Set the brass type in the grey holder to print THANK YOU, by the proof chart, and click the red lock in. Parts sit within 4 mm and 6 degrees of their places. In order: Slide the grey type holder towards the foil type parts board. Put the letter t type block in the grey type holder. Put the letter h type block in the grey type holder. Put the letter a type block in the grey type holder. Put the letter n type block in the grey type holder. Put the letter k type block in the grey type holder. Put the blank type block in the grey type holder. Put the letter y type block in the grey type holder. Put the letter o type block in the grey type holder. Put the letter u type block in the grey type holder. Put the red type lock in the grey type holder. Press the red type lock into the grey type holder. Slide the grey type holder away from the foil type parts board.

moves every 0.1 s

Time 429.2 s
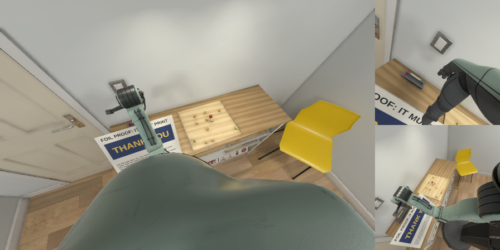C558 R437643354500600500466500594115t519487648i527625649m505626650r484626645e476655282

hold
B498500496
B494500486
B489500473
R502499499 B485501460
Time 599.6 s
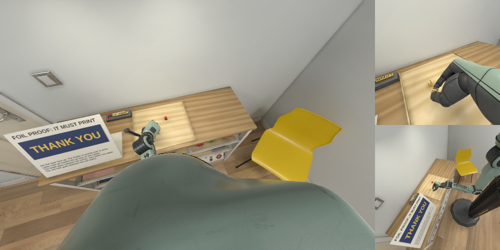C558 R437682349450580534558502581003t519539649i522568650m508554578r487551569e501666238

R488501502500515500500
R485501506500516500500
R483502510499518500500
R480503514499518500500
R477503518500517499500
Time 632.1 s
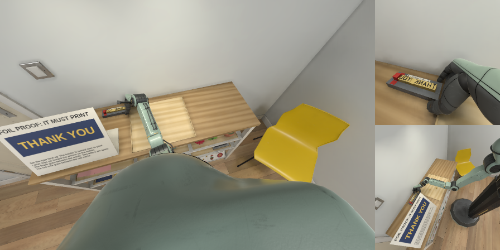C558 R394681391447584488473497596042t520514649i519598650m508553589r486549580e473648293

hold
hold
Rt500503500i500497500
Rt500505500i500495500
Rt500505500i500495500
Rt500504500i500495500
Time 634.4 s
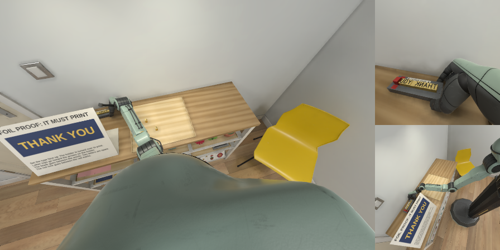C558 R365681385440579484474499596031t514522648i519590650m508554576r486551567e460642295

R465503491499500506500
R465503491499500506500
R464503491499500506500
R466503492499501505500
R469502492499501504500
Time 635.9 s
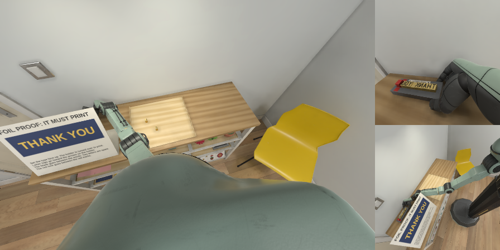C558 R340682380432571482473499596032t516521648i519591650m508554575r486551567e447631299

R501499500t499500500
R502498501t500500499
R504495501t500499500i500500499
R506491501t500497500i500503500
R508486502t502494500i500506500m500499505r500498505
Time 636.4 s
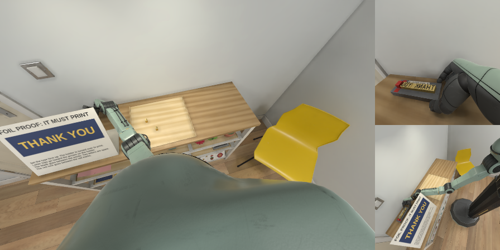C558 R342679380431571482474499596036t515519648i519594649m508554575r486551567e449633298

R509484501t503496500m500499507r500499506
R510485500t503498500i500501500m500501508r500499506
R513489500m500500507r500499507
R518488500500499499500t501500500m500499506r500499506
R524485499500498498500m500499505
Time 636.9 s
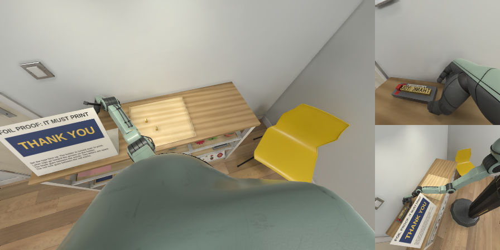C558 R349672380432571482474499596041t518515648i519597650m508553587r486549577e454638296

R531481499499498498500t501500500r500500502
R538479499499498498500
R542477499499498498500
R544476499499498497500
R545476499500497497500
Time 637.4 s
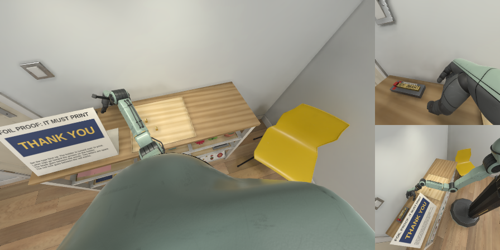C558 R370660379436574480471501596041t519515648i519597650m508552590r486549579e464644294

R543477499500497497500
R539480498
R534482499499498498500
R526487499
R517491500
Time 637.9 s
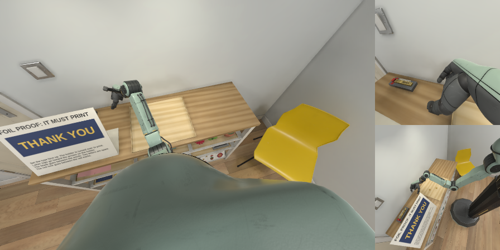C558 R391649378439576478469502595041t519515648i519597650m508552590r486549579e472647295

R509496500
hold
hold
hold
hold
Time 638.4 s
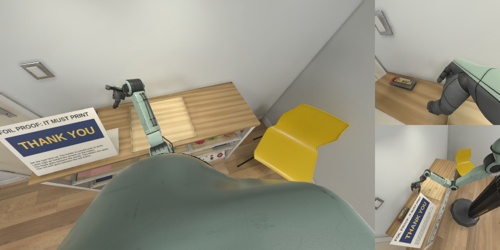C558 R393648378439576477468503595041t519515648i519597650m508552590r486549579e473647295

hold
hold
hold
hold
hold
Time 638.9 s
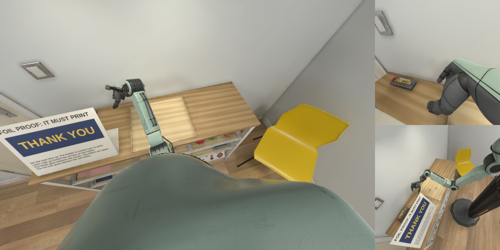C558 R393648378439576477468503595041t519515648i519597650m508552590r486549579e473647295

done
